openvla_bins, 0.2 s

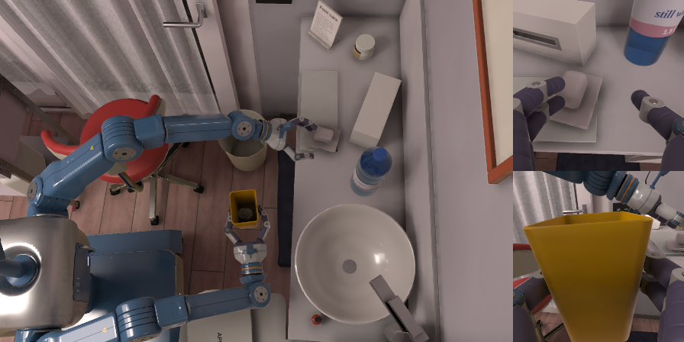R -28 121 1366, -10 -95 30, 99 -11 -2, 63, tips 0 -43 145, 12 37 146, -12 36 146. L 160 -88 1414, 88 17 44, -6 97 -25, 71, tips 0 44 145, 12 -43 147, -12 -45 147. Camera 1416, -6 -30 -95

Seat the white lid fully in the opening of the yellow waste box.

128 128 128 128 128 128 97 128 128 128 128 128 128 128 128 128 140 108 136 133 138 128 145 128 128 128 128 128 128 128 129 128
